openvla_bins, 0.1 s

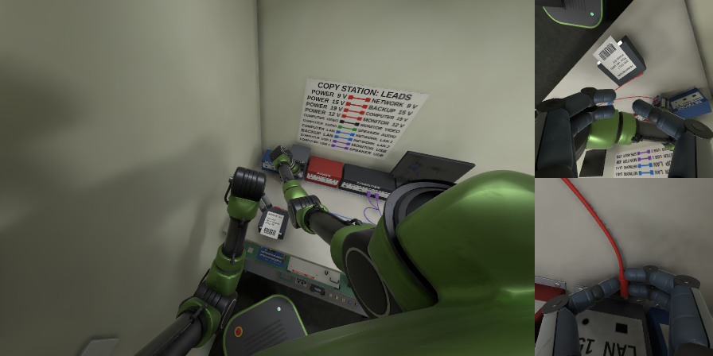R 134 24 1035, 4 61 79, -100 3 3, 6, tips 0 -13 128, 12 9 130, -12 12 130. L -17 80 656, 27 51 82, -44 -69 58, 20, tips 0 19 129, 12 -18 130, -12 -18 130. Base. Head -24 50. Camera 1661, 0 -64 -77

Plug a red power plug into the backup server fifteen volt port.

126 124 122 133 125 124 0 128 128 128 128 128 128 128 128 128 128 128 128 128 128 128 40 128 128 128 128 128 128 128 128 128 128 128 128 128 128
